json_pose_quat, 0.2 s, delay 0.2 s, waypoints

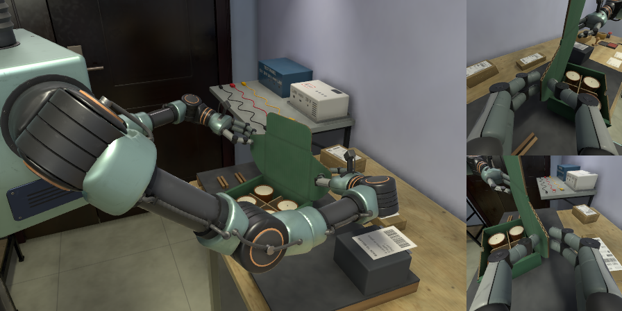R 701 -158 236, 41 85 -34, 90 -43 0, 13, tips 0 -16 145, 12 15 146, -12 14 146. L 701 150 235, 40 -85 -34, -90 -43 0, 10, tips 0 13 145, 12 -14 146, -12 -14 146. Base. Camera -39 -684 772, 55 69 -47, 77 -64 -3
{"right": {"position": [0.701, -0.158, 0.236], "rotation": [0.305, -0.692, -0.437, -0.487], "gripper": 0.013, "thumb": [0.000, -0.016, 0.145], "index": [0.012, 0.015, 0.146], "middle": [-0.012, 0.014, 0.146]}, "left": {"position": [0.701, 0.150, 0.235], "rotation": [0.308, 0.691, -0.438, 0.486], "gripper": 0.010, "thumb": [0.000, 0.013, 0.145], "index": [0.012, -0.014, 0.146], "middle": [-0.012, -0.014, 0.146]}, "base": [0.000, 0.000, 0.000]}

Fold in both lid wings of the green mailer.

{"right": {"position": [0.701, -0.156, 0.237], "rotation": [0.304, -0.692, -0.439, -0.485], "gripper": 0.008, "thumb": [0.000, -0.014, 0.144], "index": [0.012, 0.014, 0.146], "middle": [-0.012, 0.012, 0.146]}, "left": {"position": [0.701, 0.147, 0.236], "rotation": [0.304, 0.695, -0.434, 0.486], "gripper": 0.012, "thumb": [0.000, 0.016, 0.145], "index": [0.012, -0.014, 0.147], "middle": [-0.012, -0.015, 0.147]}}
